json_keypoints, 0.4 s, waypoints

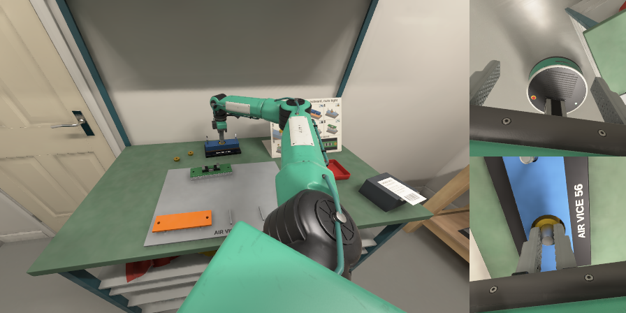R 567 -686 69, 0 0 -100, -70 72 0, 15. L 670 209 326, 0 0 -100, 0 -100 0, 110. Base. Head -58 36. Camera 101 -76 509, 43 -69 -59, -85 -53 0
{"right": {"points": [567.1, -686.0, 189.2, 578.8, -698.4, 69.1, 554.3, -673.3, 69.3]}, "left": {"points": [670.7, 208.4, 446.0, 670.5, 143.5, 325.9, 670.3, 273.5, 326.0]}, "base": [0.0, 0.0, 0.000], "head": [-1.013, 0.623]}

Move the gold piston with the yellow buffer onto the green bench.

{"right": {"points": [561.8, -692.3, 252.6, 568.4, -699.3, 132.6, 554.4, -685.0, 132.6]}, "left": {"points": [670.7, 208.3, 445.9, 670.6, 143.3, 325.9, 670.4, 273.3, 325.9]}}
